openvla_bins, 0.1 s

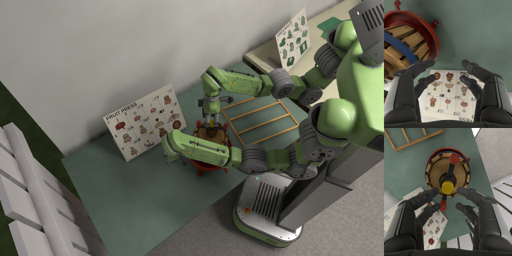R 77 -38 1143, 0 56 83, 13 82 -56, 33, tips 19 -24 146, 18 25 146, -18 24 147, -18 -24 146. L -62 116 1170, 1 26 97, -88 46 -11, 51, tips 18 33 146, 18 -33 146, -18 -34 146, -18 33 146. Base. Camera 1220, 0 -56 -83

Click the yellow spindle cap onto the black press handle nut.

127 128 128 128 128 128 61 128 130 128 128 126 128 128 127 129 128 130 128 128 128 128 128 128 128 103 128 128 128 128 128 128 128 128 128 128 128 128 128 128 128
